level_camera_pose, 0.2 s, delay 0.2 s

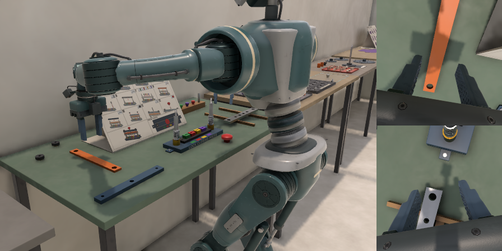R 150 392 1445, -8 93 -35, -98 0 22, 56. L -325 404 1078, 0 100 -1, 64 0 77, 50. Base. Camera 502, 0 33 94, 100 0 0
R537598611492593465402500522056 L419601520500600499564500577050 B500500500

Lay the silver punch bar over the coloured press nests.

R550598624493599485411500545056
